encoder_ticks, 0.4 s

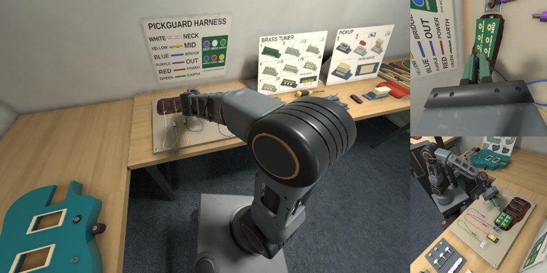R joints -36 10 112 -76 32 -19, 535 227 92, 84 -3 -55, -51 -43 -75, 8. Torso joints 353. Base. Camera 14 170 493, 61 3 -79, 4 -100 0
1636,2157,3320,1179,2415,1832,8,353,0,0,2048

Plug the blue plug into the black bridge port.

1669,2196,3194,1558,2463,1898,0,353,0,0,2048
